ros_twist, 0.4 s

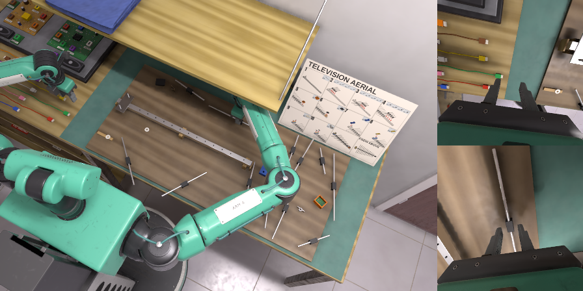R 678 -230 53, -1 -1 -100, 100 -3 -1, 32. L 412 383 122, 1 0 -100, 1 -100 0, 40. Base. Camera 8 -413 1343, 37 15 -92, 45 -89 4

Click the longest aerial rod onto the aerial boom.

right_twist: {linear: {x: -0.001, y: -0.001, z: -0.047}, angular: {x: 0.00, y: 0.00, z: 0.00}}
right_gripper: {position: 0.032}
left_twist: {linear: {x: 0.000, y: 0.000, z: 0.000}, angular: {x: 0.00, y: 0.00, z: 0.00}}
left_gripper: {position: 0.040}
cmd_vel: {linear: {x: 0.000, y: 0.000}, angular: {z: 0.000}}
